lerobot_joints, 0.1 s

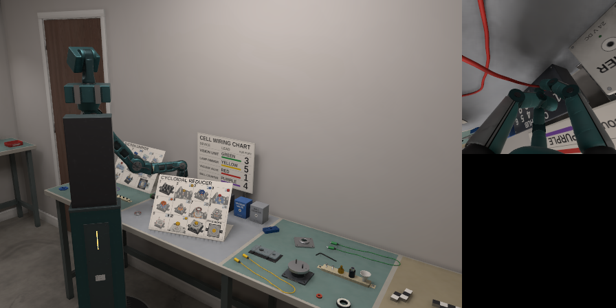R joints 80 31 58 -15 -86 -28, 162 -553 911, 21 -58 -79, 63 -54 56, 11, tips 0 22 124, 9 5 153, -8 5 153. Torso joints 812. Base. Camera -1899 -175 1805, 92 -26 -28, -27 -96 3
{"j1.pos": 80.0, "j2.pos": 31.0, "j3.pos": 57.9, "j4.pos": -15.2, "j5.pos": -86.1, "j6.pos": -28.0, "grip.pos": 8, "thumb_x.pos": 0.0, "thumb_y.pos": 22.0, "thumb_z.pos": 123.7, "index_x.pos": 8.9, "index_y.pos": 5.1, "index_z.pos": 153.1, "middle_x.pos": -8.2, "middle_y.pos": 4.8, "middle_z.pos": 153.3, "t1.pos": 812.1, "forward.pos": 0.0, "left.pos": 0.0, "turn_left.pos": 0.0}

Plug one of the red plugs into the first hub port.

{"j1.pos": 79.6, "j2.pos": 32.9, "j3.pos": 53.8, "j4.pos": -15.0, "j5.pos": -83.0, "j6.pos": -27.2, "grip.pos": 9, "thumb_x.pos": 0.0, "thumb_y.pos": 21.9, "thumb_z.pos": 124.2, "index_x.pos": 9.4, "index_y.pos": 5.5, "index_z.pos": 153.9, "middle_x.pos": -9.1, "middle_y.pos": 5.7, "middle_z.pos": 154.1, "t1.pos": 812.1, "forward.pos": 0.0, "left.pos": 0.0, "turn_left.pos": 0.0}
